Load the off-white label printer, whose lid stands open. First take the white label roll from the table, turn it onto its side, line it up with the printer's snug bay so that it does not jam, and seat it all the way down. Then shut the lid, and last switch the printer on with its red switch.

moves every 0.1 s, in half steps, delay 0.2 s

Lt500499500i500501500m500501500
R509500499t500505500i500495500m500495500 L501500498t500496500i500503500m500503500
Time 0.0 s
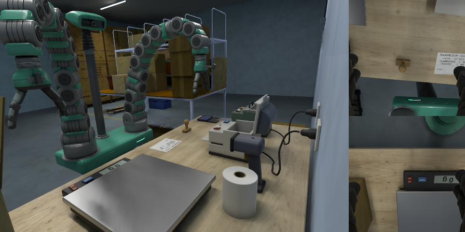C515 R394534394500600500553500585126t500425646i512574647m488574647e379452454 L532534514500600500447500415126t500575645i512426647m488426647e480458548

R523504495499498497500 L502498494499500497500t500490503i500507502m500507502
R545510489496494492500 L503498490496502494500t500498500i500502500m500502500
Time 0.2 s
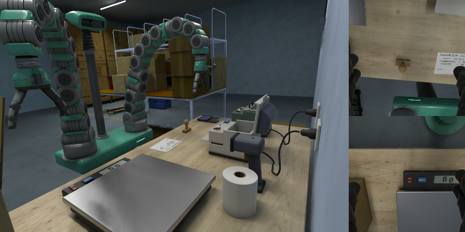C515 R394534394500600500553500585126t500425646i512574647m488574647e379452454 L532534514500600500447500415126t500574646i512427647m488427647e480458548

R568514484495492488500t500503501i500498501m500498501 L506498489494502494500t500494502i500505502m500505502
R585518483496492486500t500515504i500489503m500489503 L507498485494502492500t500483503i500514503m500514503
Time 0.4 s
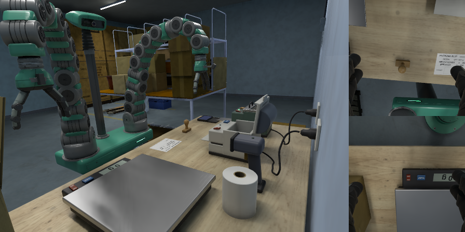C515 R397535393501600499552500585122t500430646i512569647m488569647e380452454 L532534513501600499447500415122t500569647i512430647m488430647e479458548

R596520483497490484500t500502501i500498501m500498501 L506498481493502489500t500498500i500502500m500502500
R597520479495490484500t500512502i500490502m500490502e531514476 L507496477490502486500t500490501i500508501m500508501
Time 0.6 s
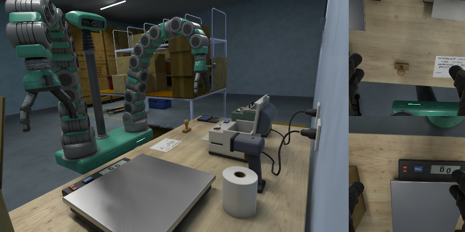C515 R406537391506600498549499587120t500431646i512568647m488568647e381453452 L533534512504600497446499416119t500568647i512432648m488432648e478458548

R597520479493490483500t500494497i500504498m500504498 L511496474488502484500t500511496i500492497m500492497
R597520481493490483500t500505500i500497500m500497500 L509500473488504486500t500509497
